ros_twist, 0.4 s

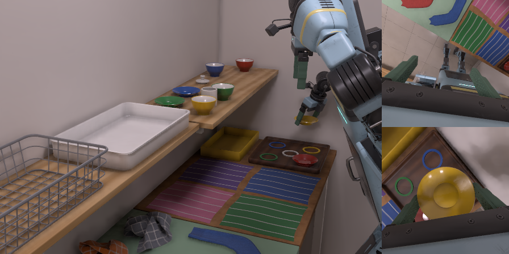R 182 -627 164, 28 -25 -93, -70 -72 -2, 106. L 313 188 542, 0 0 -100, 0 -100 0, 110. Base. Camera 451 1475 842, 11 -94 -33, -99 -12 0

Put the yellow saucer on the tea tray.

right_twist: {linear: {x: -0.053, y: -0.017, z: -0.141}, angular: {x: -0.02, y: 0.01, z: -0.09}}
right_gripper: {position: 0.102}
left_twist: {linear: {x: 0.000, y: 0.000, z: 0.000}, angular: {x: 0.00, y: 0.00, z: 0.00}}
left_gripper: {position: 0.110}
cmd_vel: {linear: {x: 0.000, y: 0.000}, angular: {z: 0.000}}
